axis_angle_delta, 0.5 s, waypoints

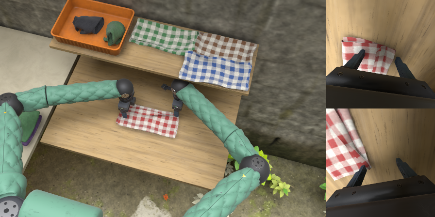R 858 -154 31, 4 0 -100, 100 0 4, 86. L 785 93 17, 3 0 -100, 100 1 3, 86. Base. Camera -19 -317 1705, 45 12 -89, 28 -96 1

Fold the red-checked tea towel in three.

right position: 1.5 0.0 -0.4; rotation: -0.29 -0.91 0.30 0.1
left position: 0.0 0.0 -0.1; rotation: -0.20 -0.97 -0.15 0.2; gripper: 8.6
base: 0.0 0.0 0.0
